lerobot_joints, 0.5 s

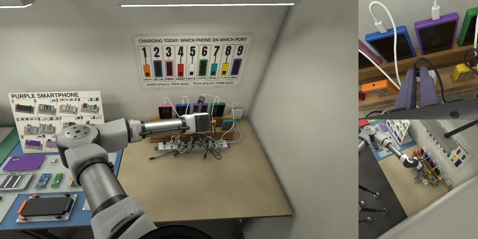R joints -44 87 104 115 -30 -69 -87, 836 -97 165, 77 0 -64, 0 -100 0, 8. Torso joints 689. Base. Head -3 44. Camera 252 -4 725, 72 -3 -69, -5 -100 0
{"j1.pos": -44.3, "j2.pos": 87.3, "j3.pos": 103.9, "j4.pos": 114.8, "j5.pos": -30.0, "j6.pos": -68.6, "j7.pos": -87.3, "grip.pos": 7, "t1.pos": 689.3, "forward.pos": 0.0, "left.pos": 0.0, "turn_left.pos": 0.0, "pan.pos": -2.7, "tilt.pos": 43.9}

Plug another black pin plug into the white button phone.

{"j1.pos": -43.8, "j2.pos": 86.5, "j3.pos": 104.3, "j4.pos": 113.6, "j5.pos": -29.2, "j6.pos": -68.0, "j7.pos": -87.2, "grip.pos": 0, "t1.pos": 689.3, "forward.pos": 0.0, "left.pos": 0.0, "turn_left.pos": 0.0, "pan.pos": -2.7, "tilt.pos": 43.9}
